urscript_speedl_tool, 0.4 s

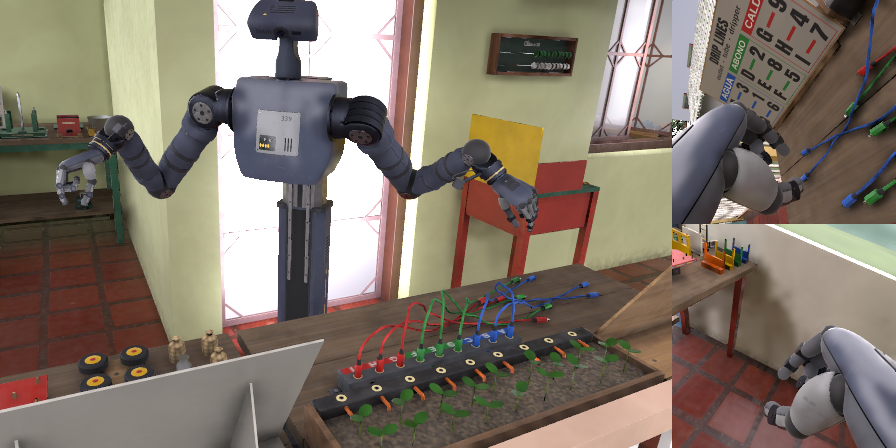R -628 396 1269, 5 92 -39, -84 -17 -52, 15, tips 15 25 124, 15 68 126, 6 43 74, -10 40 66, -21 39 59. L 501 426 1308, 43 88 19, -53 7 84, 15, tips 15 -26 124, 15 -68 125, 7 -44 74, -10 -40 66, -22 -39 60. Base. Camera 611, 1 32 95, 100 -4 0

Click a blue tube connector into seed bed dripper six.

speedl(in_tool([0.000, 0.000, 0.000, 0.00, 0.00, 0.00]), a=5) # right
rq_move(215) # right
set_thumb([0.000, 0.000, 0.000]) # right
set_index([0.000, 0.000, 0.000]) # right
set_middle([0.000, 0.000, 0.000]) # right
set_ring([0.000, 0.000, 0.000]) # right
set_little([0.000, 0.000, 0.000]) # right
speedl(in_tool([-0.058, 0.034, 0.226, -0.05, -0.41, -0.05]), a=5) # left
rq_move(214) # left
set_thumb([0.000, 0.000, 0.000]) # left
set_index([0.000, 0.000, 0.000]) # left
set_middle([0.000, 0.000, 0.000]) # left
set_ring([0.000, 0.000, 0.000]) # left
set_little([0.000, 0.000, 0.000]) # left
set_base([0.000, 0.000, 0.000])
